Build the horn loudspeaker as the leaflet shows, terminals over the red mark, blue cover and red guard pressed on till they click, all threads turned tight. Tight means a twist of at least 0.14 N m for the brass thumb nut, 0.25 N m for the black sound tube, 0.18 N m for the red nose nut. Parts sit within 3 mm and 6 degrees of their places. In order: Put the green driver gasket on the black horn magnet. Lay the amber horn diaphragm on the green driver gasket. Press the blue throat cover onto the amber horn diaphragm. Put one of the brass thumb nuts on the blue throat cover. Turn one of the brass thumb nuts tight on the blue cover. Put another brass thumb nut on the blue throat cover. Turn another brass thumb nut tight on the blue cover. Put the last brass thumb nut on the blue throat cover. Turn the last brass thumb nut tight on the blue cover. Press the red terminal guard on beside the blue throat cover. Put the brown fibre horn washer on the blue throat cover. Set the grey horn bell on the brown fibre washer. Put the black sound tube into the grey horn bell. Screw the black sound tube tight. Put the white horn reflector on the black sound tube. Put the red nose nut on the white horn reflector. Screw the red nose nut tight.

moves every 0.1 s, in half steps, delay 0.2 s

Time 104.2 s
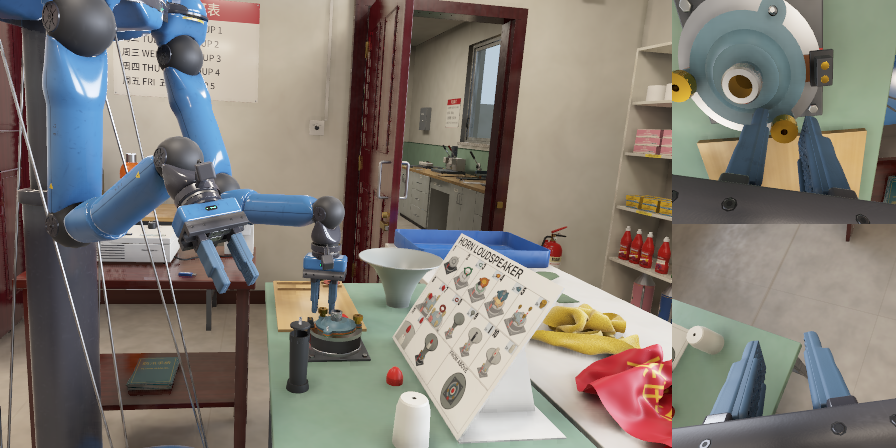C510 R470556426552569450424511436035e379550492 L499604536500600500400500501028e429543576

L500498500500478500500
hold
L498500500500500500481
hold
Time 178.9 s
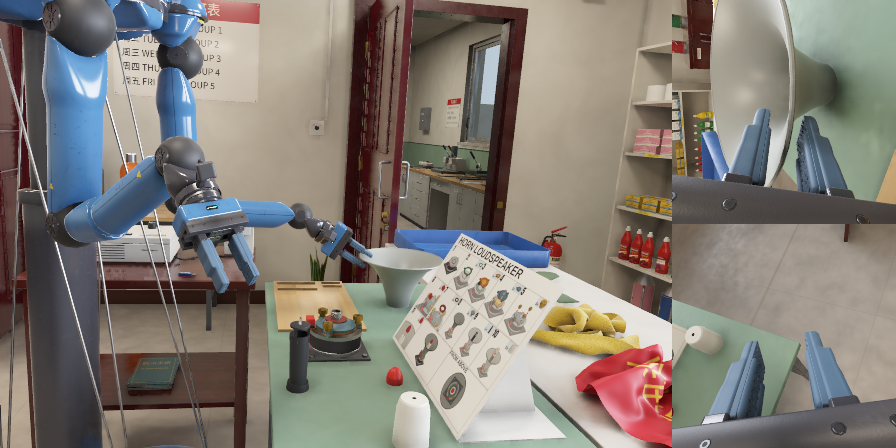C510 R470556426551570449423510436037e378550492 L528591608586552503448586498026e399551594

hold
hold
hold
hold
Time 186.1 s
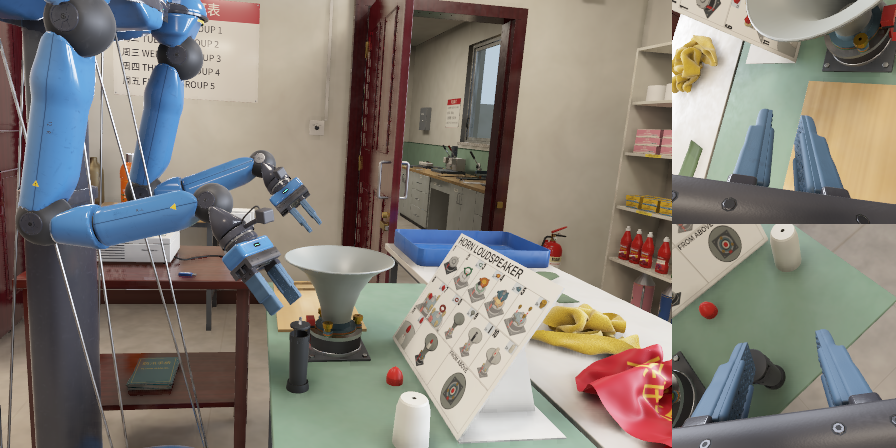C510 R484579471565571473460501408054e367548487 L491562581567564463426562473022e375548591

R506510520500494500500 L519484591464422519500
R501502504 L517484591463422513500
L517484591464420509500
L514484584467426504500
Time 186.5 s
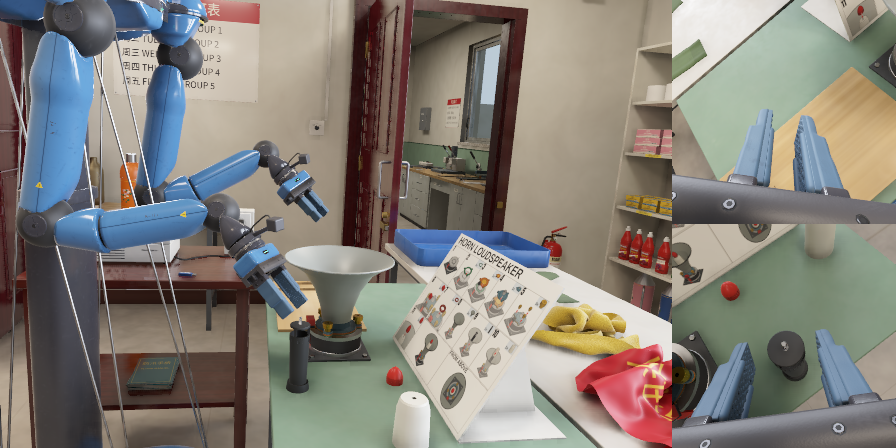C510 R487584479567571477468500405054e368549485 L495559600571568485450535421022e381549590

L513486572471438501500
L509490549480456500500
L506494523
hold
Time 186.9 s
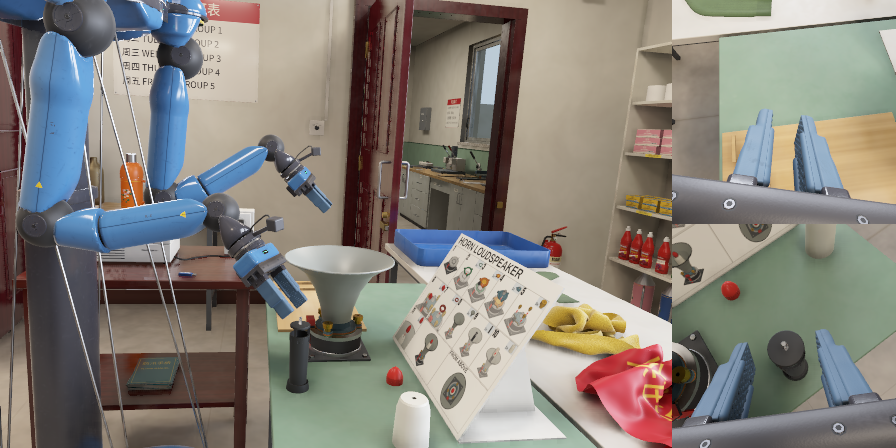C510 R487583479567571477468500405054e368549485 L498556617572570504494512401022e387550591

hold
hold
R506514499500498500500
R511528498
R513534496
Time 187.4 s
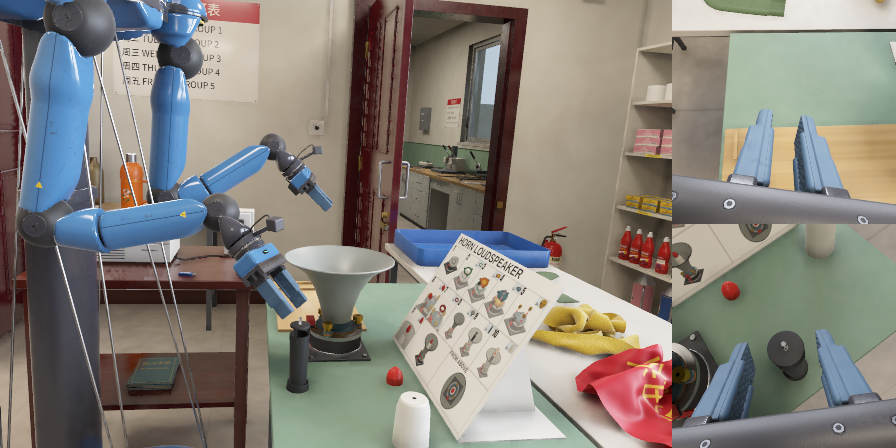C510 R487583479567571477468500405054e368549485 L498555618571570507499510401022e389550591

R513532496
R511528496
R509524498
R507522497
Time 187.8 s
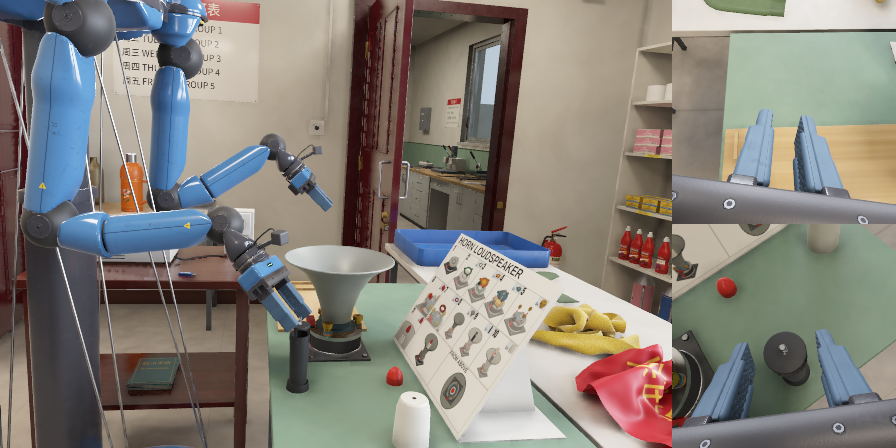C510 R490590479567571478468500405054e371549486 L498555618571570507499511401022e389550591

R507520497
R504512499
hold
hold
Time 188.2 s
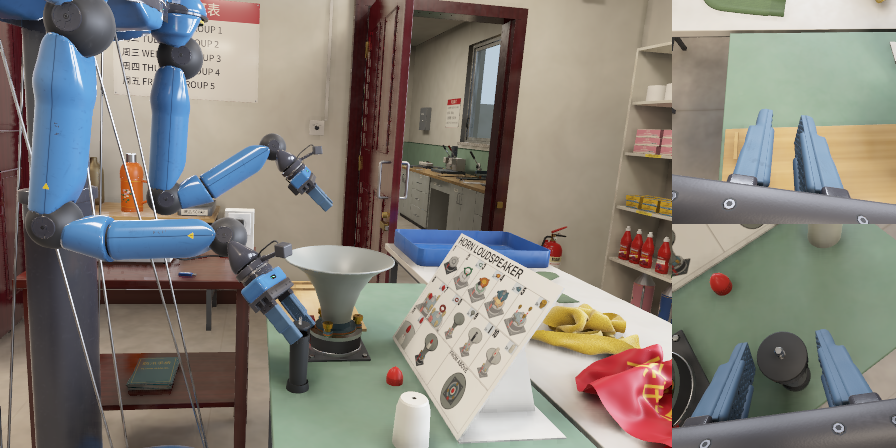C510 R491595478567571478468500405054e372550486 L498555618571570507499511401022e389550591

R500498500500500500471
hold
hold
hold
hold
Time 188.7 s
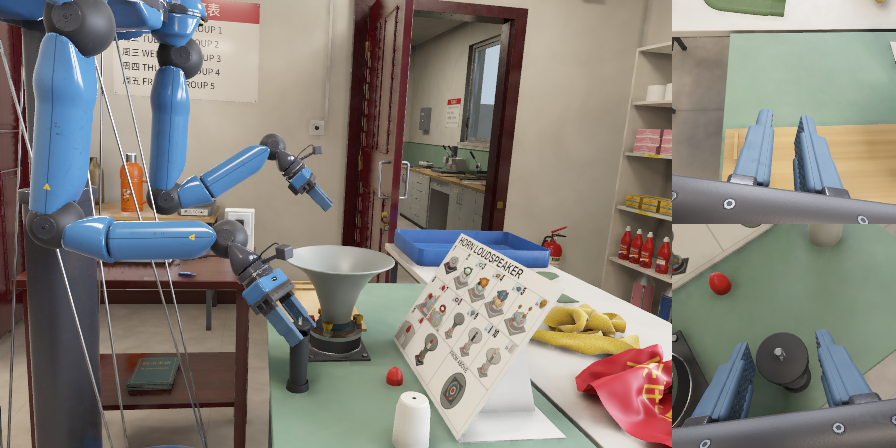C510 R492596478567571478468500405054e373550486 L498555618571570507499511401022e389550591

hold
hold
hold
R500478500
R500452500
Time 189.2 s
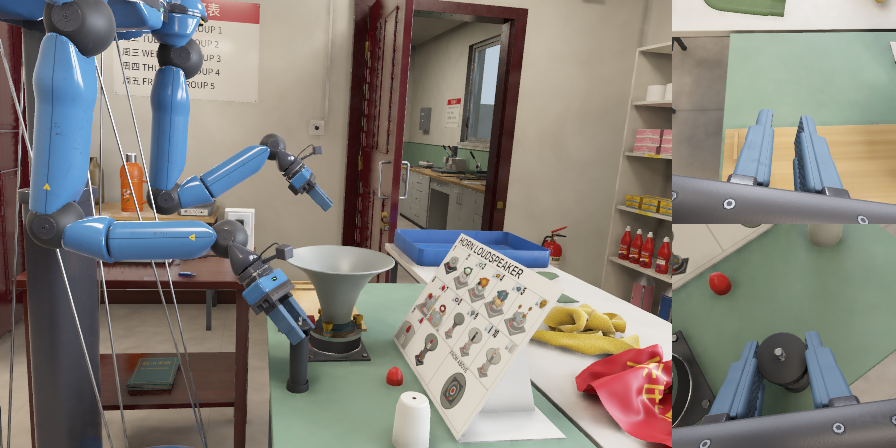C510 R492596478567571478468500405037e373550486 L498555618571570507499511401022e389550591

R501430504
R502414509500498500500
R504402511
R504398509500498500500
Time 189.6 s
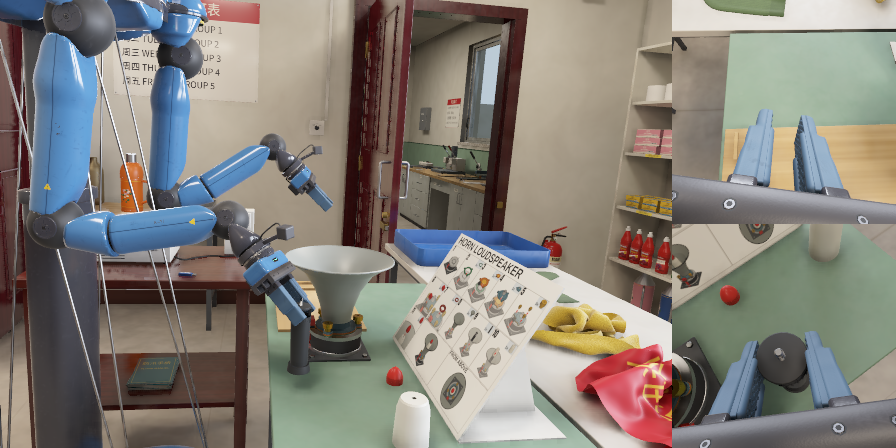C510 R492584478567571478469500405037e373550486 L498555618571570507499511401022e389550591

R506396511500498500500
R506396513500498500500
R506396513500498500500
R507396516500496500500
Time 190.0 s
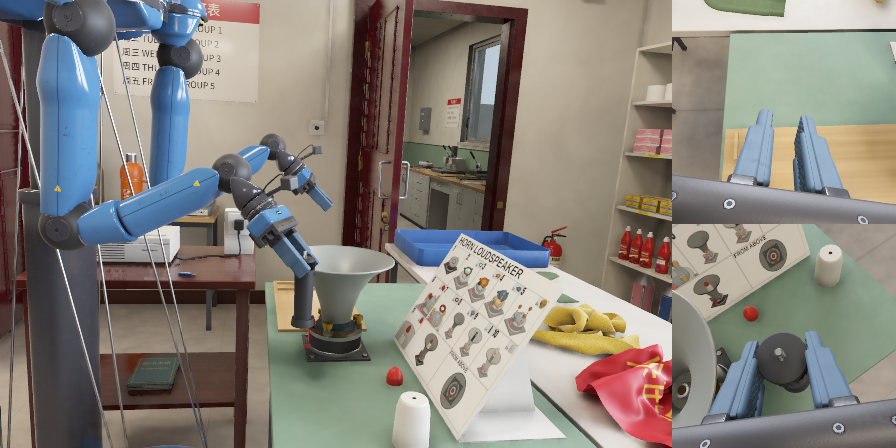C510 R493562481567571479470500404037e378550486 L498555618571570507499511401022e389550591

R510396524500496500500
R512400533500494500500
R518408546500492500500
R523420561500490500500
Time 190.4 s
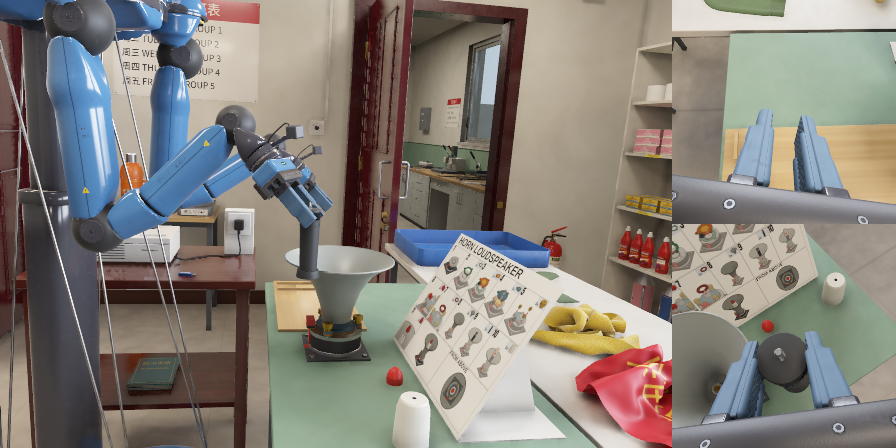C510 R494539485568571481473500404037e392550488 L498555618571570507499511401022e389550591

R530440579500486500500 L500500500
R533462592500482500500
R534484600500482500500
R532506598502482500500
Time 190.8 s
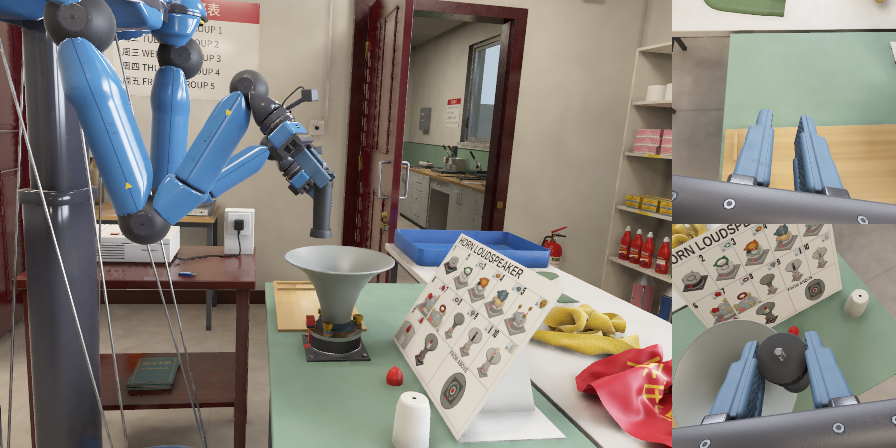C510 R500524500569571487482500402037e412547493 L498555618571570507499511401022e389550591

R528536587502482500500
R525562572500486498500
R517582550500490498500
R510588531502492498500
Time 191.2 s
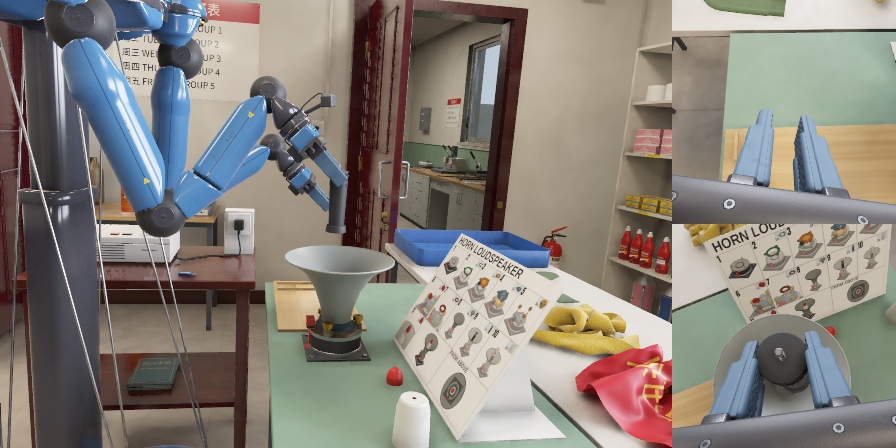C510 R507528520570572496495500400037e417544500 L498555618571570507499511401022e389550591

R504576513
R500560502
R498534500500500500500
R500512500
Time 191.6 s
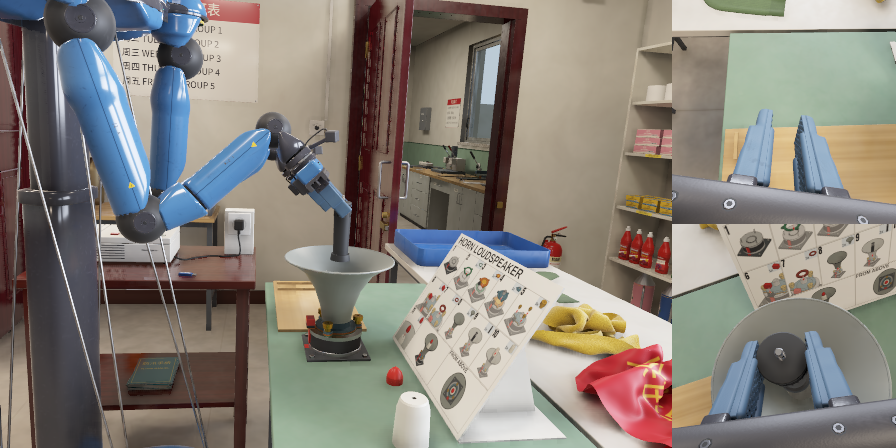C510 R509545526570571500499500400037e409547498 L498555618571570507499511401022e389550591

R500502500
hold
hold
hold
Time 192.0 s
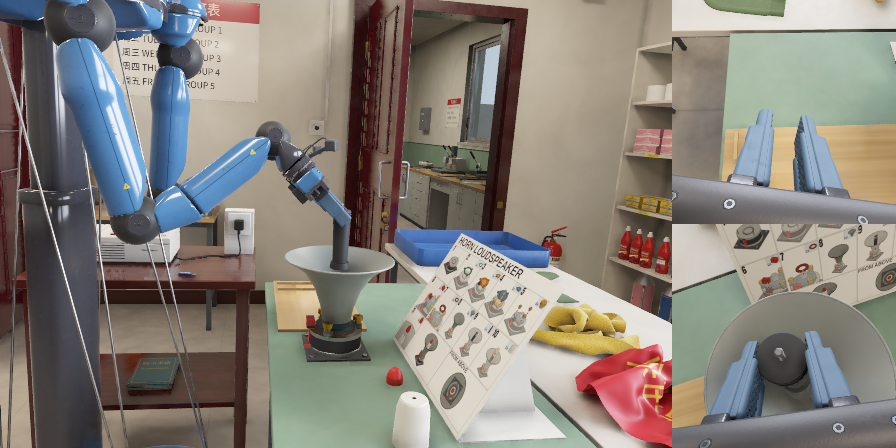C510 R509548526570571499499500400037e406548496 L498555618571570507499511401022e389550591

R500522500
R500548500
R498564500
R498568500
R498568500
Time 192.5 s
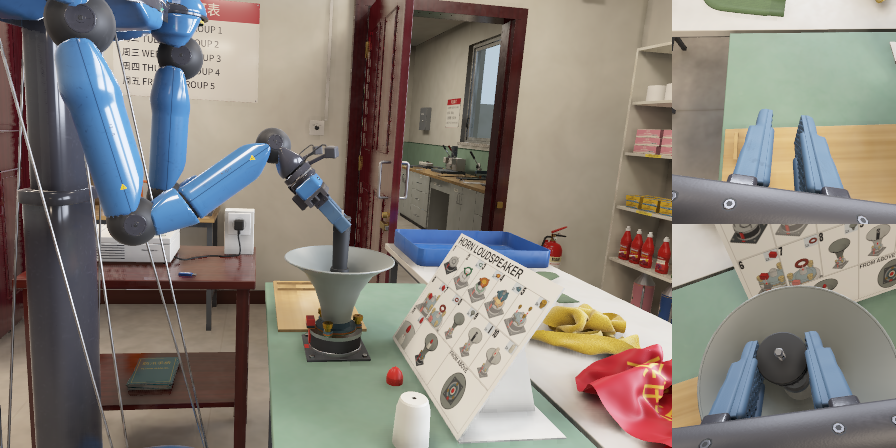C510 R509555526570571499499500400037e403549495 L498555618571570507499511401022e389550591

R498562500
R498546500
R500528500
R500516500
